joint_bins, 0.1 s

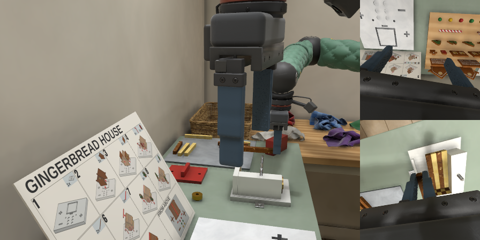R joints 96 31 -96 122 -88 85 -99, 586 14 119, 0 -1 -100, -18 98 -1, 12. L joints 29 105 -12 114 109 -100 21, 519 631 347, 0 0 -100, 0 100 0, 110. Torso joints 623. Base. Camera 436 969 453, 42 -87 -25, -90 -43 -2

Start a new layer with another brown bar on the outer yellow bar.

127 121 128 130 127 128 136 26 128 128 128 128 128 128 128 255 128 128 128 128
